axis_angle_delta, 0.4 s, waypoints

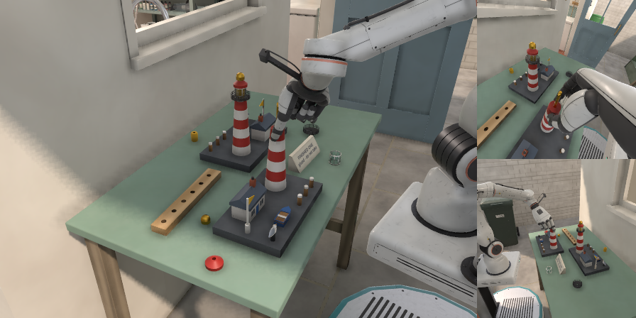R 462 179 202, 34 15 -93, 38 -93 -1, 20, tips 21 38 176, 21 94 178, 9 64 89, -15 61 79, -31 60 72. Base. Camera -68 939 666, 57 -64 -51, -76 -65 -2

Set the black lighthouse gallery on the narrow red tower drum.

position: -0.7 -0.4 2.0; gripper: 2.9; thumb: 0.0 -0.7 0.0; index: 0.0 0.7 0.0; middle: 0.0 -0.3 1.0; ring: 0.0 -0.2 0.5; little: 0.0 -0.2 0.4
base: 0.0 0.0 0.0
